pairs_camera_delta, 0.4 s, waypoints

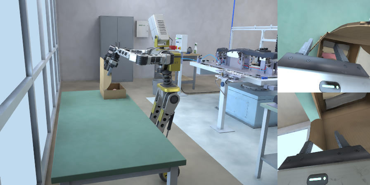R -328 -222 2302, -42 90 12, 26 24 -94, 70. L -262 -161 2067, -42 90 11, -26 -24 94, 70. Base. Camera 580, 2 -97 -25

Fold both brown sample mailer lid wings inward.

R: position x=-29 y=+1 z=-6 rotation rx=+0.0 ry=+0.4 rz=+0.2 | L: position x=-29 y=+1 z=-6 rotation rx=+0.1 ry=-0.4 rz=+0.1 | base forward=-28 left=+0 turn_left=-0.1
